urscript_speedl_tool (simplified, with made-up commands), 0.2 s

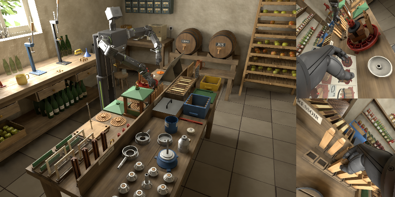R 22 786 1670, 0 100 0, 89 0 -45, 11, tips 13 28 104, 20 52 105, 4 51 105, -9 34 53, -18 33 47. L 91 728 2155, 0 100 0, -3 0 100, 47, tips 12 -9 105, 20 -68 105, 5 -69 106, -8 -34 56, -18 -33 50. Base. Camera 907, -1 47 88, 100 2 0

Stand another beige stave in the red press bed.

right: speedl(in_tool([0.000, 0.000, 0.000, 0.00, 0.00, 0.00]), a=5)
right: rq_move(255)
right: set_thumb([0.000, 0.000, 0.000])
right: set_index([0.000, 0.000, 0.000])
right: set_middle([0.000, 0.000, 0.000])
right: set_ring([0.000, 0.000, -0.006])
right: set_little([-0.003, 0.001, -0.011])
left: speedl(in_tool([0.000, 0.000, 0.000, 0.00, 0.00, 0.00]), a=5)
left: rq_move(105)
left: set_thumb([0.000, 0.000, 0.000])
left: set_index([0.000, 0.000, 0.000])
left: set_middle([0.000, 0.000, 0.000])
left: set_ring([0.000, 0.000, 0.000])
left: set_little([0.000, 0.000, 0.000])
set_base([0.000, 0.000, 0.00])
